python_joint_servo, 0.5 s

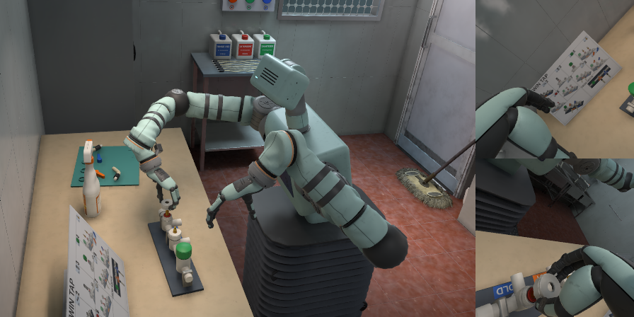R joints 104 42 -75 85 153 -87 -43, 494 8 128, 0 0 -100, -61 79 0, 29, tips 12 18 104, 20 60 105, 5 60 105. L joints -10 101 71 120 137 -113 76, 406 365 329, -1 0 -100, -100 0 1, 81, tips 13 10 103, 18 -89 104, 3 -90 105. Torso joints 128. Base. Camera 676 1163 973, -28 -82 -50, -96 27 8
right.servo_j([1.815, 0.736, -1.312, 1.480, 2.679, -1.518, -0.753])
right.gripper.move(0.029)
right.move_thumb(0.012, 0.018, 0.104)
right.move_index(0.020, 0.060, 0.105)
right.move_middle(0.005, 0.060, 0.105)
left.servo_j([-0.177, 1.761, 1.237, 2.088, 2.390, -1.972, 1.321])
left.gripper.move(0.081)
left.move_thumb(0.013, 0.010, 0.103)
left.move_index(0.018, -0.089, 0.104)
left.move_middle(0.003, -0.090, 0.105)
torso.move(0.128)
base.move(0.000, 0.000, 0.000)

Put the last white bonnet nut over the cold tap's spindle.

right.servo_j([1.797, 0.732, -1.316, 1.490, 2.643, -1.491, -0.755])
right.gripper.move(0.015)
right.move_thumb(0.014, 0.036, 0.100)
right.move_index(0.019, 0.050, 0.103)
right.move_middle(0.005, 0.052, 0.103)
